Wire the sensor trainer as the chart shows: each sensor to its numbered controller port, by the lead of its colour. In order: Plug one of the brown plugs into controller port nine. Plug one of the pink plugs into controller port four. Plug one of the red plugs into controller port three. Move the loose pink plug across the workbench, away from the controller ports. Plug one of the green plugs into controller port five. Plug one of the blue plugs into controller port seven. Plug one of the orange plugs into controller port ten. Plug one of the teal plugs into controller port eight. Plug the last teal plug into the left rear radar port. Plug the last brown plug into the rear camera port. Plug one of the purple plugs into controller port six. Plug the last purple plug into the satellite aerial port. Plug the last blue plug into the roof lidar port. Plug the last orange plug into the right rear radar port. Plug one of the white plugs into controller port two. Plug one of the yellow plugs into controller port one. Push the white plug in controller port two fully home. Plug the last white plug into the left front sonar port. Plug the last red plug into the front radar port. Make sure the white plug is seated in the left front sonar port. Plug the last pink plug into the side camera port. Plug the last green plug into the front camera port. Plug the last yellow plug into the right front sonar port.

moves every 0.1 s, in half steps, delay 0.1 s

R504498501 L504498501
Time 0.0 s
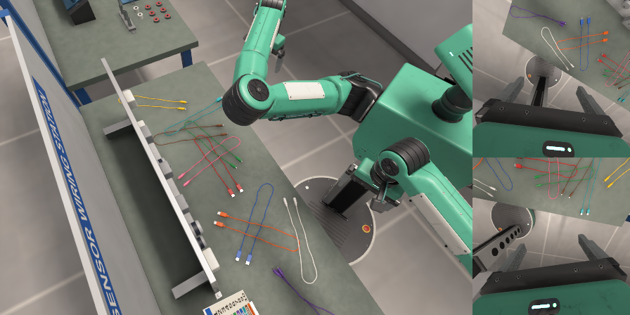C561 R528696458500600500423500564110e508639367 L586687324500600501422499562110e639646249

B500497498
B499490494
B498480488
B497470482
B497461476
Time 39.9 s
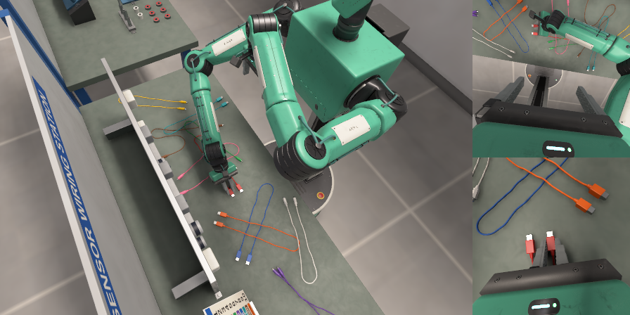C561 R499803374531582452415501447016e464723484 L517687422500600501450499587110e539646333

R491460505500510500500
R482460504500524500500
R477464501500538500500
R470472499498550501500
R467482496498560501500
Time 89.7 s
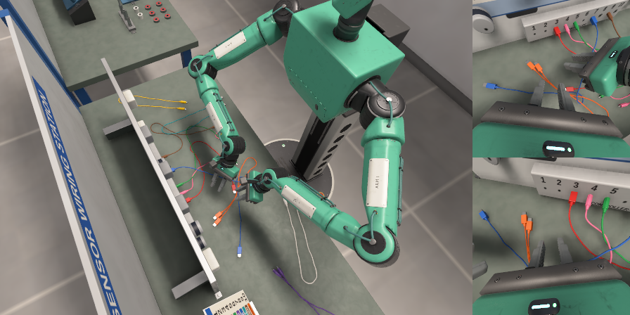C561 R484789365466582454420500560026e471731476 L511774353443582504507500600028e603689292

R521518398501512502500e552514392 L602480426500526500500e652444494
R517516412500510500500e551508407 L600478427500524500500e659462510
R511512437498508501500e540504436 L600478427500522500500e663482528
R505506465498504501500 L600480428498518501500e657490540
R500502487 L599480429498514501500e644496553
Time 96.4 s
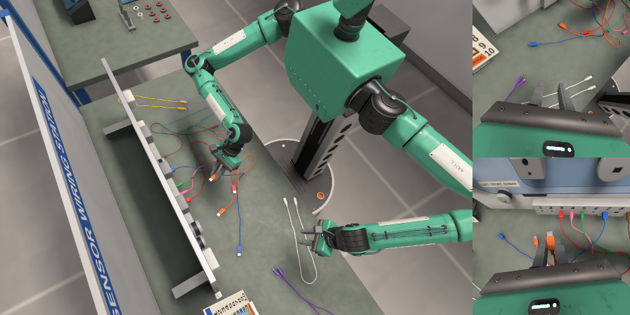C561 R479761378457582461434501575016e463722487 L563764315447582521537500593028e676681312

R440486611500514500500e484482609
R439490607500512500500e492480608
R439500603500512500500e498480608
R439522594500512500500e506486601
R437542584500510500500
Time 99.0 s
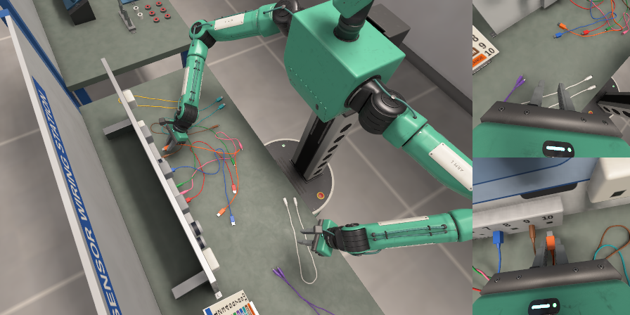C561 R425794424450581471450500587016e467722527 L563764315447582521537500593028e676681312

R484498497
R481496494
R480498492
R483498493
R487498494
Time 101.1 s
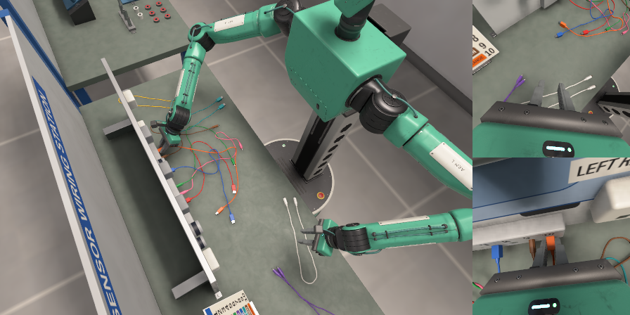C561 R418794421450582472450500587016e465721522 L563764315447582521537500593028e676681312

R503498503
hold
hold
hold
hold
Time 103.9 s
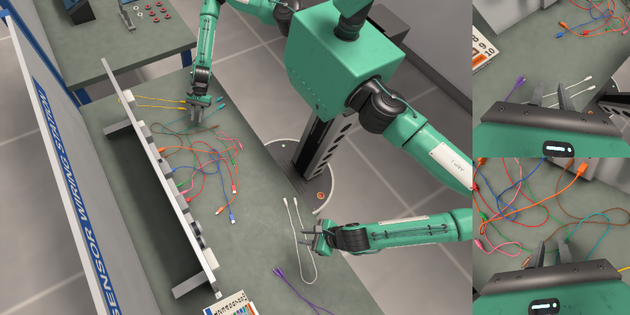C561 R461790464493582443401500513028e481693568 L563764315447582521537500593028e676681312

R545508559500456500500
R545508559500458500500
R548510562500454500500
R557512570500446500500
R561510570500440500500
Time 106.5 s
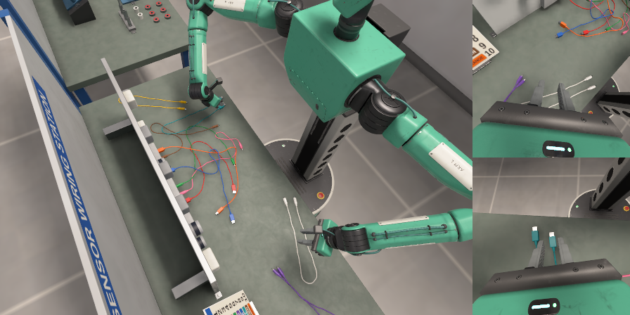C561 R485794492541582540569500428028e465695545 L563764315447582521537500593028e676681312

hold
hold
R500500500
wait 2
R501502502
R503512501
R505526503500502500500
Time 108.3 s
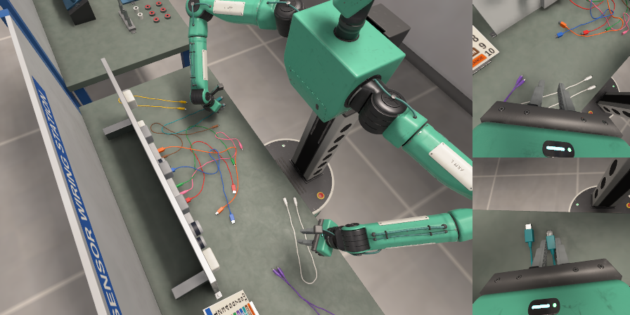C561 R486805493542582539568500427016e465700542 L563764315447582521537500593028e676681312

hold
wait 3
R501494502
R498484501
R494470496500506500500
R492462490500514500500
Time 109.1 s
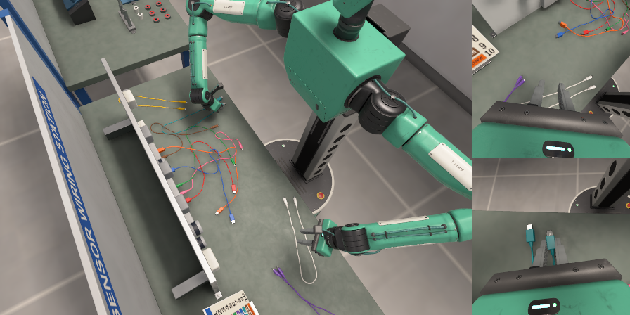C561 R485800492544582538565500424016e465698543 L563764315447582521537500593028e676681312

R489464485500526500500
R489470480500540500500
R488480477500556500500
R487490475500566500500
R487496475500570500500e516494530
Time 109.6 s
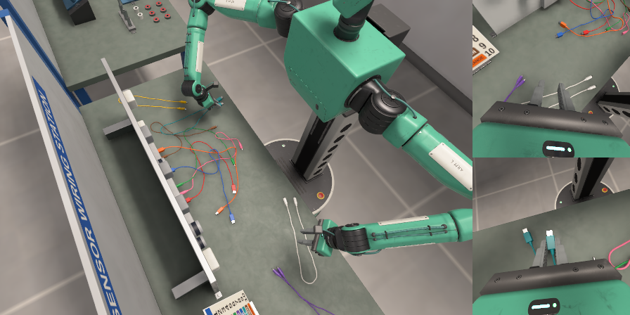C561 R482795486555582517529500404016e468696550 L563764315447582521537500593028e676681312

R489498474498570501500e519494532
R489496472498572501500e523494537
R489496472500572500500e525496538
R485494469500572500500e523496532
R484496463498572501500e520492527
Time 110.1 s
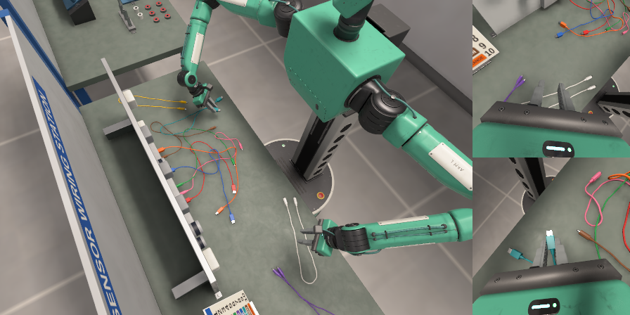C561 R478794477552582475456501410016e474694560 L563764315447582521537500593028e676681312

R480494452498570501500
R475492443498570501500
R470492436500572500500
R470492430500570500500
R473492433501564502500e482496479
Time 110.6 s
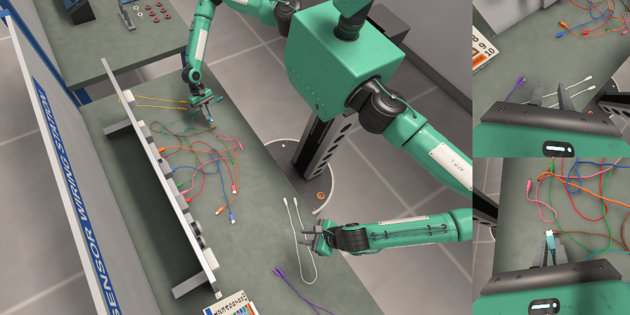C561 R471793462528582450412501452016e476694562 L563764315447582521537500593028e676681312

R474494441501556502500e479494475
R475492445498552501500
R480494448498550501500e489518479
R483494449500548500500e499542485
R478494446500552500500e506562487
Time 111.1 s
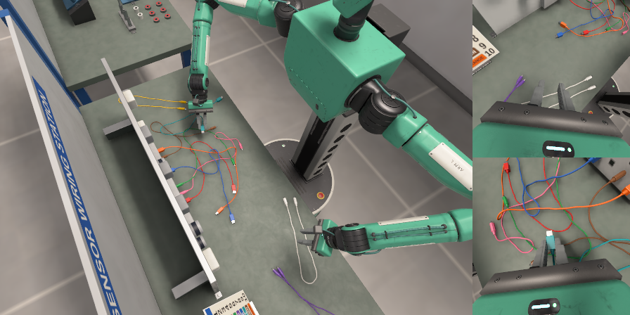C561 R463791445498582443400500504016e472697556 L563764315447582521537500593028e676680312

R473492439500560500500e509582478
R468492430500568500500e506590460
R465492427498572501500e498588437
R463490426499574503500e492584418
R463492428501572502500e490578402
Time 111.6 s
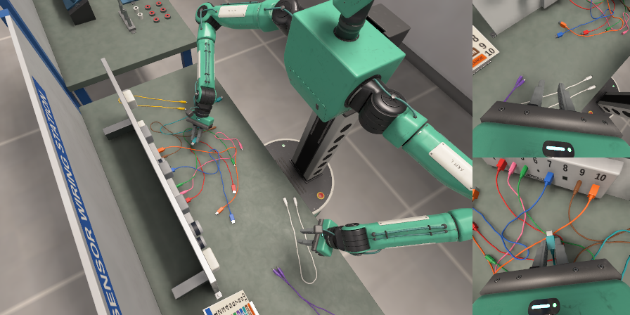C561 R455789428467582453418500558016e472720543 L563764315447582521537500593028e676681312

R462496430501564502500e492568393
R460504437501552502500e494552401
R458512449500538500500e495536415
R455520460500522500500
R454520469
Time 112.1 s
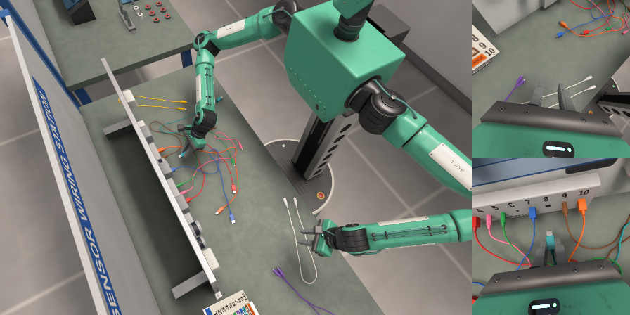C561 R442793411450582471450500587016e471733519 L563764315447582521537500593028e676681312

R459516478500502500500
R470510485
R482504491
R491500497
R496498499
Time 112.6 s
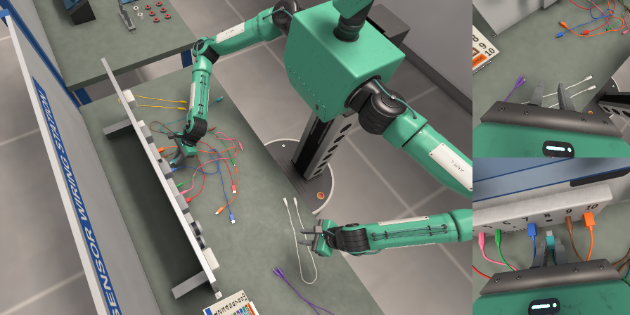C561 R436795407450582471451500587016e470733514 L563764315447582521537500593028e677681313

hold
hold
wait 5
R492498501
R484498497
R478498492
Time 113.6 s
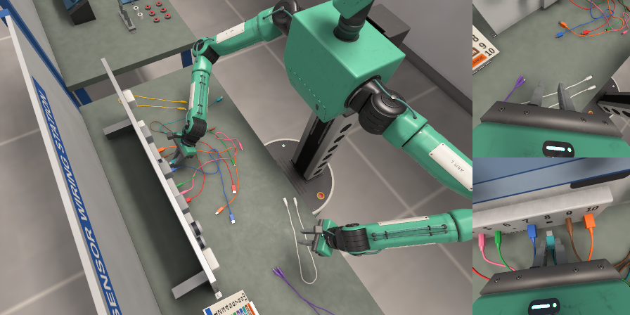C561 R433795406450582471451500587016e470733513 L563764315447582521537500593028e677681313

R480496492
R483496493
R487498494
R491498497
hold
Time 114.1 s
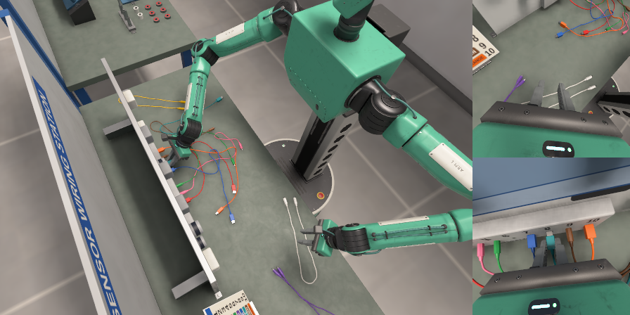C561 R430794405450582472451500587016e469733510 L563764315447582521537500593028e677681313

hold
hold
R491500497e494494489
R482500491
R480500490
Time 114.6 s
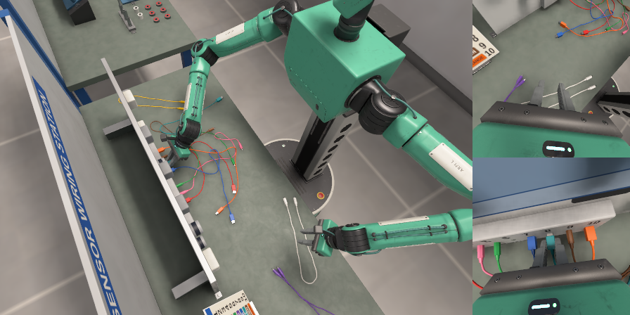C561 R429794404450582472451500587016e469732509 L563764315447582521537500593028e677681312

R477500489
hold
hold
hold
R493500498
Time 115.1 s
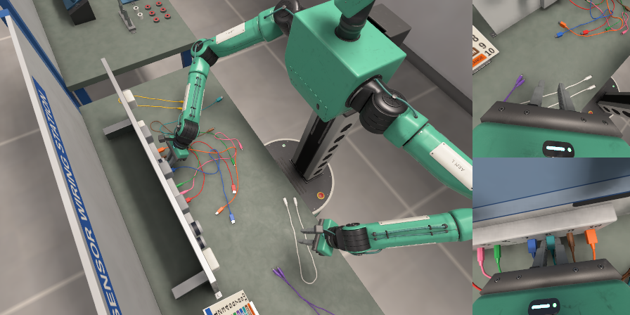C561 R428794404451583472451500587016e468731508 L563764315447582521537500593028e676681312

R501500504
R503498503
hold
hold
R501498502
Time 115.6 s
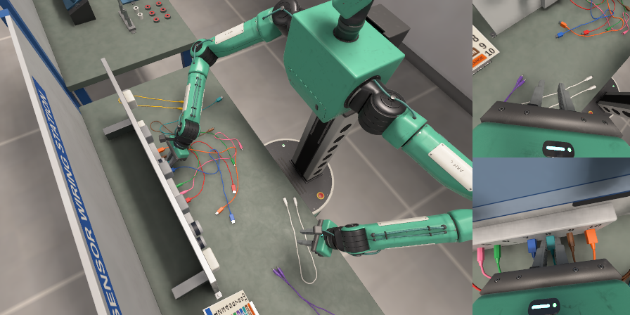C561 R428794404450582471451500587016e469732509 L563764315447582521537500593028e677681313

R500498500500500500512
hold
hold
hold
hold
R504492507
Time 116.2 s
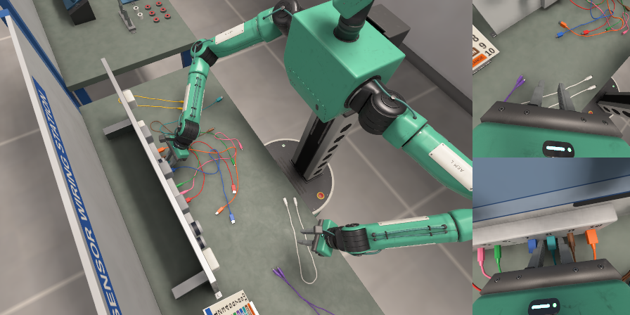C561 R428794403450582472451500587028e469732509 L563764315447582521537500593028e677681313

R512484511
R527474518
R542466526500496500500
R548464530500486500500e496480544
R546470531500474500500
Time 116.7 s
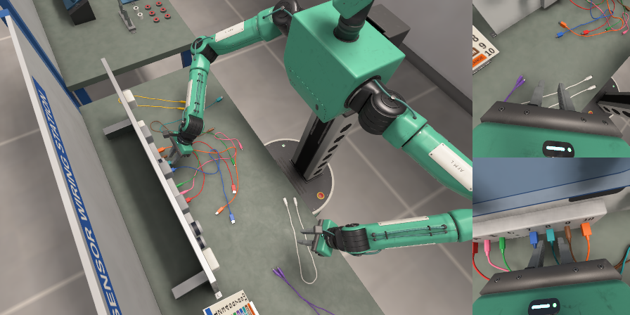C561 R435788408451582470448500586028e468729517 L563764315447582521537500593028e677681313

R538480532500458500500
R528492535500444500500
R523498545498434501500
R525502557499428498500
R527506569499428498500e498428570
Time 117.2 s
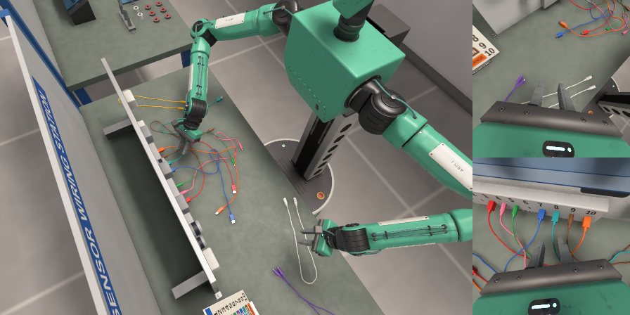C561 R445785419474582449411500545028e468717536 L563764315447582521537500593028e677681313

R529506573500428500500e494418559
R526506571500434500500e496426546
R522504566500440500500e504452537
R524506566500440500500
R527506567499438498500
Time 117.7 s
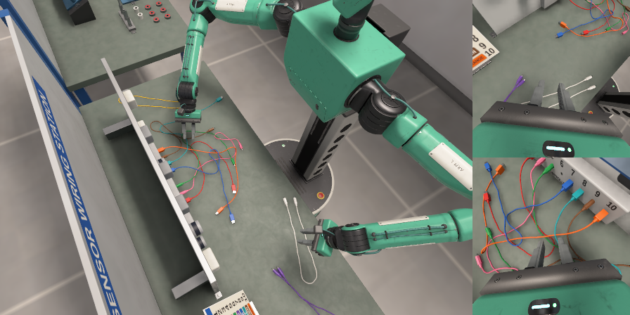C561 R453787438508582444401500486028e469702549 L563764315447582521537500593028e677681312

R530504570499434498500
R531506574498430501500
R532508576500428500500
R534508575500428500500e501498502
R534508575500428500500e497494499
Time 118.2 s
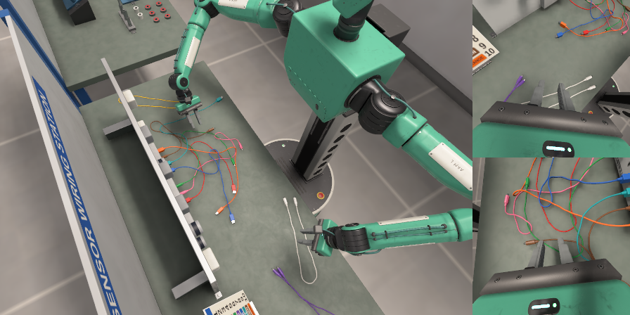C561 R460789455538582457425500433028e472702555 L563764315447582521537500593028e677681313

R532506578500428500500
R530508578502428499500
R532508578503428501500
R532508578501428502500
R532508578501428502500e497494497
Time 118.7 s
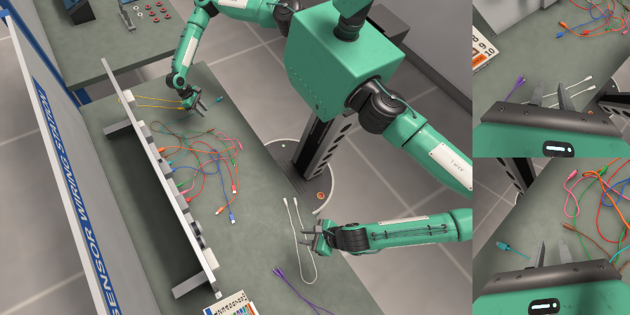C561 R470791478557582494490499400028e473701555 L563764315447582521537500593028e676681312

R532508578503426501500e497494499
R530506577501426502500e498492501
R529508575500432500500
R526506565502440499500
R522504552501452502500
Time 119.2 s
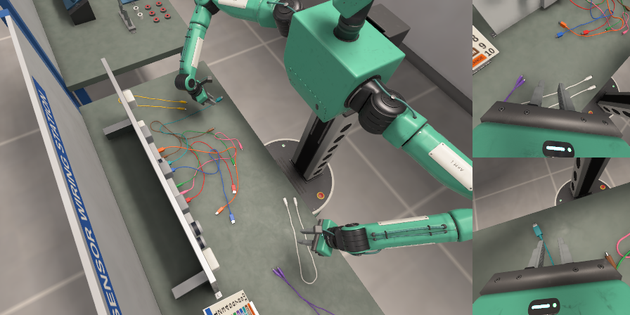C561 R478793497551582527548499412028e473699557 L563764315447582521537500593028e676681312

R516502535501466502500
R510502522500480500500
R505500509500492500500
hold
hold
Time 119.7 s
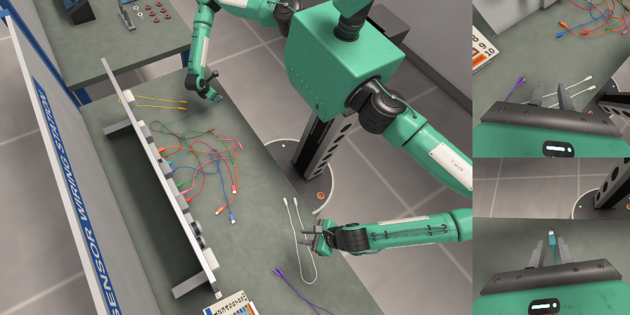C561 R481794503543582538566500425028e474699558 L563764315447582521537500593028e676681312

hold
hold
R503514503
R506528506500502500500
R509538509
R510540511500502500500
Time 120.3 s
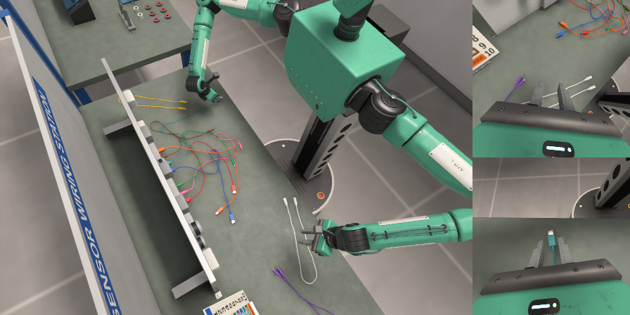C561 R482801504543582538566500425028e474701557 L563764315447582521537500593028e676681312

R509534508
R506522504
R503510503
hold
R503500501500502500472
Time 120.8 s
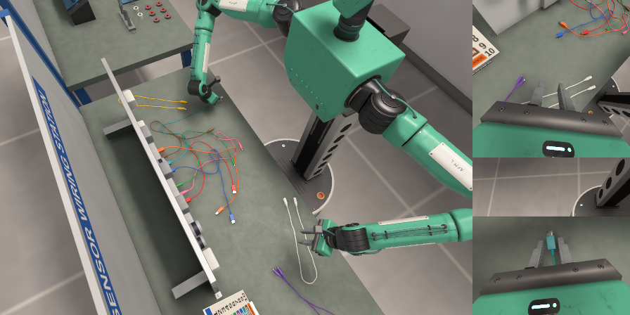C561 R483805505544582538565500424028e474704556 L563764315447582521537500593028e676681312

hold
hold
hold
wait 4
R501492502
R497482499
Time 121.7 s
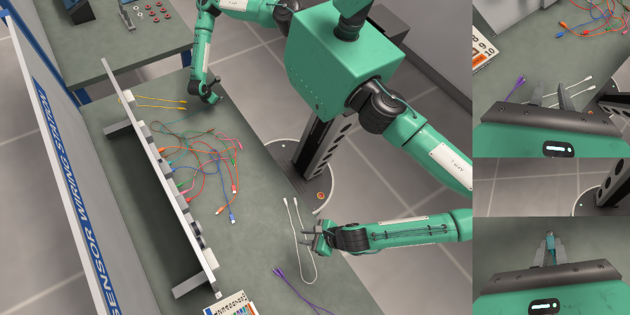C561 R483804505544582537565500424016e474703557 L563764315447582521537500593028e676681312

R491470492500504500500
R485462486500512500500
R476458479500524500500
R466460469500538500500e496482501
R458468461500554500500e496486499
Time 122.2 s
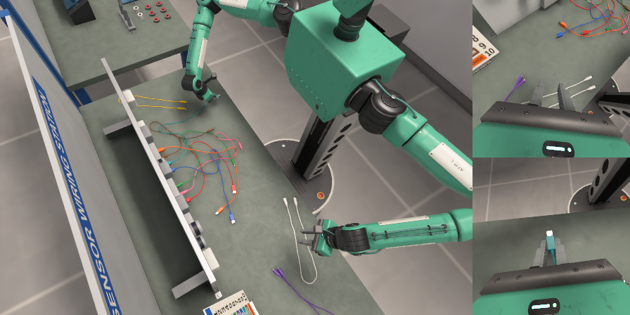C561 R477795500550582529550500413016e474699558 L563764315447582521537500593028e676681312

R449476456500564500500e498492501
R449480454500568500500e501498502
R448482452498570501500e501496502
R448482452498570501500
R448480452500570500500
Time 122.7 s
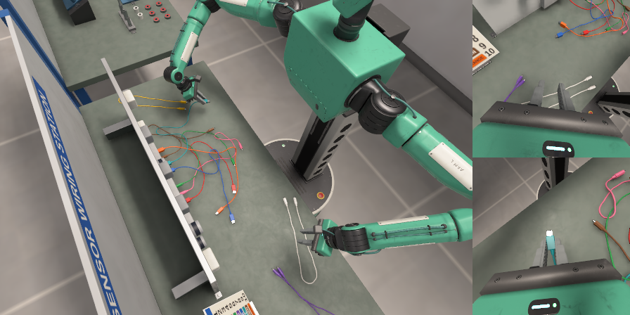C561 R463789487557582493488500401016e474698559 L563764315447582521537500593028e676681312

R448482452500570500500
R448482452500570500500
R448480452498572501500
R448480452499572503500e506490511
R451480453500570500500e503486508
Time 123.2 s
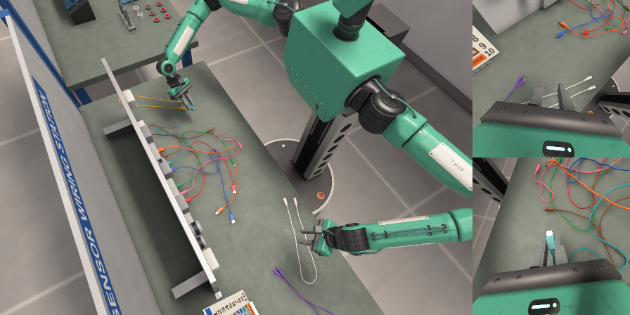C561 R446783472537582456423500436016e476697561 L563764315447582521537500593028e676681312

R453480453500570500500
R456484458499570503500
R461484465499570503500
R468486473498570501500
R475488477500570500500
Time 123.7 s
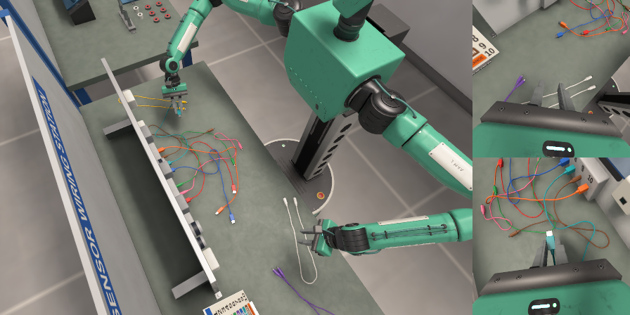C561 R435780462502582442400500497016e478694564 L563764315447582521537500593028e676681312

R482492483500564500500e496480499
R486492484500556500500e494490496
R489492485500554500500e499510496
R489494485500556500500e503530497
R485494486498558501500e501538491
